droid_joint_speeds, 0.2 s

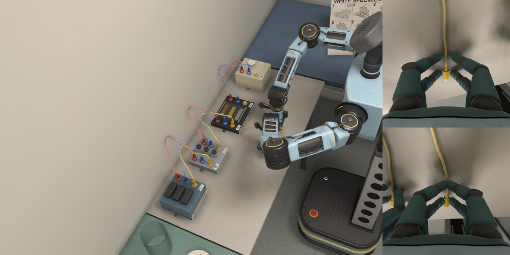R joints 93 3 -114 91 -86 66 0, 394 55 33, 0 1 -100, -7 -100 -1, 0, tips 19 -3 131, 19 6 131, -19 12 130, -19 -10 130. L joints 97 51 -124 121 -104 61 -41, 384 185 15, 4 -2 -100, -41 -91 0, 17, tips 18 17 131, 19 -16 131, -19 -16 130, -19 16 131. Torso joints 683. Base. Camera 1 1263 1615, 38 -51 -77, -88 -45 -13

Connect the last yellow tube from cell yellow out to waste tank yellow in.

[-0.01, -0.01, 0.00, -0.02, 0.01, 0.00, -0.01, 1.00, 0.000, 0.000, 0.000, 0.000, 0.000, 0.000, 0.000, 0.000, 0.000, 0.000, 0.000, 0.000, 0.00, 0.00, 0.00, -0.01, 0.01, 0.00, -0.02, 0.84, 0.000, 0.000, 0.000, 0.000, 0.000, 0.000, 0.000, 0.000, 0.000, 0.000, 0.000, 0.000, -0.001, 0.000, 0.000, 0.00]
